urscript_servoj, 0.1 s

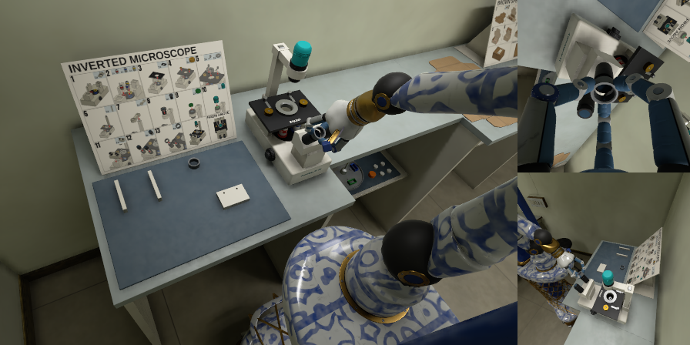R joints -41 -20 -46 142 -25 23 13, 414 -49 219, 50 1 -87, 87 2 50, 26, tips 0 -20 145, 19 11 146, -18 11 145. Torso joints 577. Base. Camera 11 409 754, 50 -37 -78, -44 -89 14
servoj([-0.7185, -0.3451, -0.8034, 2.4825, -0.4450, 0.4096, 0.2247])
rq_move(209)
set_thumb([0.000, -0.020, 0.145])
set_index([0.019, 0.011, 0.146])
set_middle([-0.018, 0.011, 0.145])
set_torso([0.577])
set_base([0.000, 0.000, 0.0000])

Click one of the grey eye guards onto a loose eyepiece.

servoj([-0.7430, -0.3157, -0.8353, 2.4834, -0.4289, 0.3770, 0.2103])
set_thumb([0.000, 0.013, 0.123])
set_index([-0.021, -0.012, 0.110])
set_middle([0.021, -0.013, 0.109])
set_base([0.000, 0.000, -0.0002])
